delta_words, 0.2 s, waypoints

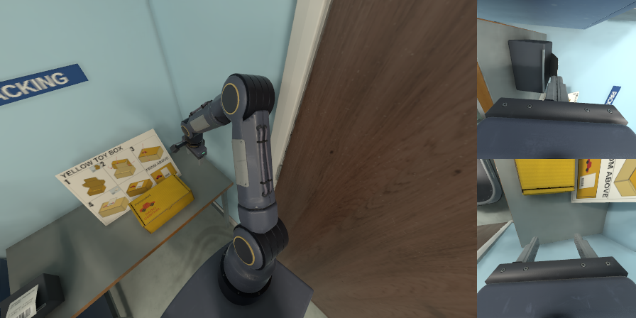R -204 604 538, -19 97 18, -70 -26 66, 72. L -659 723 -38, -70 9 70, -6 -100 6, 0. Base. Camera 828, 0 75 66, 100 0 0

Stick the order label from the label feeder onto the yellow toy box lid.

R right 0 L right 23 up 24 away 30 tipnear 1 tipright 1 B500500500
